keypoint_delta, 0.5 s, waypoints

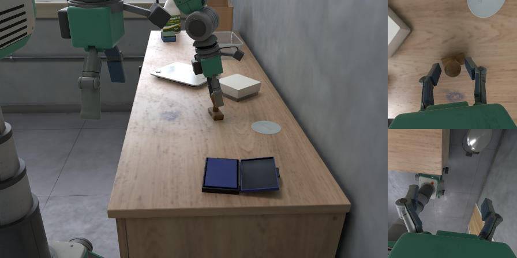R -125 211 491, 0 100 0, -8 0 -100, 116. L 67 412 963, 20 98 4, 19 0 -98, 52. Base. Camera 468, 0 47 88, 100 -1 0

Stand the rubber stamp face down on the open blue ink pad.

R500500500 L499500501494499538509500460 B500500500
